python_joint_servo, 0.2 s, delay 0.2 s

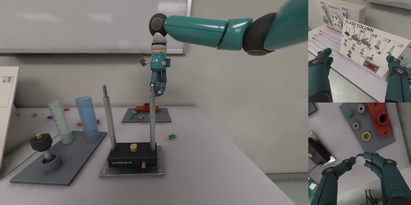R joints 62 68 -37 91 79 -100 98, 503 -362 938, 1 0 -100, 41 -91 1, 15, tips 0 -16 145, 12 15 146, -12 16 146. L joints 52 77 -22 119 53 -64 134, 583 292 1103, 83 -14 -53, -17 -98 -1, 126, tips 0 75 145, 12 -74 147, -12 -74 147. Torso joints 469. Base. Head -41 21. Camera 178 -61 1058, 71 -61 -36, -65 -76 0
right.servo_j([1.081, 1.183, -0.643, 1.585, 1.387, -1.750, 1.704])
right.gripper.move(0.015)
right.move_thumb(0.000, -0.016, 0.145)
right.move_index(0.012, 0.015, 0.146)
right.move_middle(-0.012, 0.016, 0.146)
left.servo_j([0.907, 1.337, -0.377, 2.074, 0.926, -1.109, 2.334])
left.gripper.move(0.126)
left.move_thumb(0.000, 0.075, 0.145)
left.move_index(0.012, -0.074, 0.147)
left.move_middle(-0.012, -0.074, 0.147)
torso.move(0.469)
base.move(0.000, 0.000, 0.000)
head.move(-0.710, 0.366)

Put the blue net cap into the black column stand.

right.servo_j([1.246, 1.222, -0.754, 1.845, 1.549, -1.783, 2.110])
right.gripper.move(0.001)
right.move_thumb(0.000, -0.002, 0.139)
right.move_index(0.012, 0.005, 0.143)
right.move_middle(-0.012, 0.004, 0.141)
left.servo_j([0.909, 1.338, -0.376, 2.075, 0.927, -1.110, 2.333])
head.move(-0.708, 0.366)
